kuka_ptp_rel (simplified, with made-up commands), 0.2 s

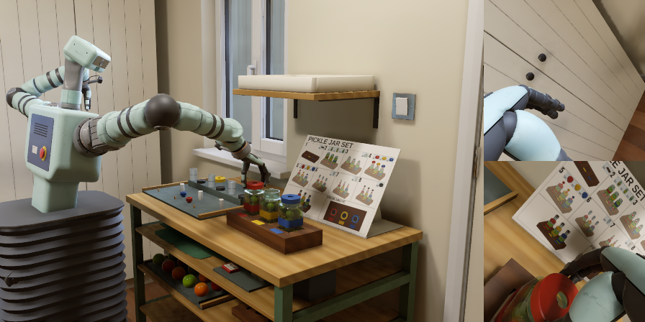R joints 96 111 -99 114 -120 50 -145, 476 -468 146, 0 0 -100, 98 -21 0, 54, tips 13 6 105, 20 73 105, 5 74 105. L joints 125 126 -77 131 -161 154 -160, 305 467 346, 0 -1 -100, -41 -91 1, 81, tips 13 10 103, 18 -89 104, 3 -90 105. Torso joints 199. Base. Camera -529 -1642 525, 62 76 -19, 78 -63 -1

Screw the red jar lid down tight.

R: PTP_REL {A1 -0.10, A2 -0.20, A3 0.10, A4 0.09, A5 -1.15, A6 0.69, A7 1.33}
R: GRIP(54.2)
R: SET_thumb({thumb_x -0.1, thumb_y -3.4, thumb_z 0.0})
R: SET_index({index_x 0.0, index_y -0.2, index_z 0.0})
R: SET_middle({middle_x 0.0, middle_y -0.2, middle_z 0.1})
L: PTP_REL {A1 -0.04, A2 -0.01, A3 0.08, A4 0.03, A5 -0.02, A6 0.08, A7 -0.02}
